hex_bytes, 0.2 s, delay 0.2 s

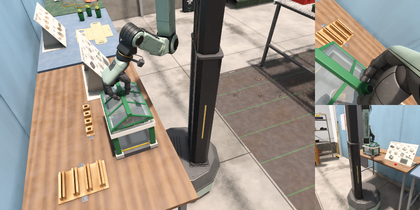R -194 607 755, 13 98 13, -93 16 -32, 24, tips 19 32 149, 31 75 150, 8 76 150, -14 51 67. Base. Camera 857, -4 67 74, 100 6 0

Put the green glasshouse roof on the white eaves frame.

7E181E81A800800800ECB800800800800800800800800800800800800800800800
